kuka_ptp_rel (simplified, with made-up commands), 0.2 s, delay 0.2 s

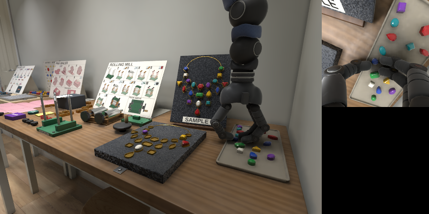R joints -12 95 -100 92 22 3 -140, -94 -868 10, 0 0 -100, -65 -76 0, 17, tips 0 -20 158, 15 19 160, -15 19 160. Torso joints 946. Base. Camera -388 -424 228, 84 -50 -23, -51 -86 -1

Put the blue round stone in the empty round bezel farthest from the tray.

GRIP(5.3)
SET_thumb({thumb_x 0.0, thumb_y 1.9, thumb_z -0.3})
SET_index({index_x 0.0, index_y -2.5, index_z 0.1})
SET_middle({middle_x 0.0, middle_y -2.5, middle_z 0.1})
